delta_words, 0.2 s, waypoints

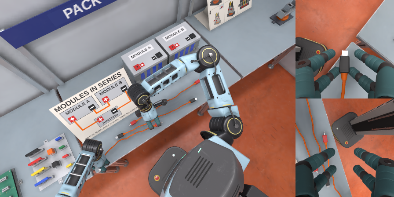R -13 781 203, 24 95 -22, 29 -29 -91, 32, tips 19 -24 131, 19 24 131, -19 24 131, -19 -24 131. L -311 950 7, -12 93 -34, -94 0 34, 32, tips 19 24 131, 19 -24 131, -19 -16 130, -19 15 130. Base. Camera 1012, -5 92 38, 100 6 0

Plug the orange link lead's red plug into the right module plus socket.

R right 4 down 4 away 10 tipaway 5 ccw 5 tipright 2 close 1t500500500i500500500m500500500r500500500 L right 1 up 1 away 1 tipaway 0 close 1t500500500i500500500m500519492r500481491 B500500500
